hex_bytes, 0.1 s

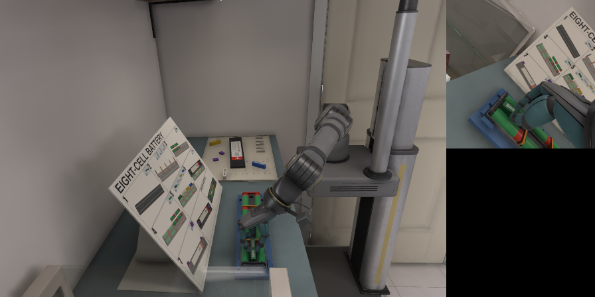R 41 484 514, -2 100 -4, -100 -2 5, 1, tips 14 29 104, 14 48 105, 5 38 53. Base. Camera 1389, -2 41 91, 100 6 0

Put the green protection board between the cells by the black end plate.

800800800800800800FFF800800800800800800800800800800800800
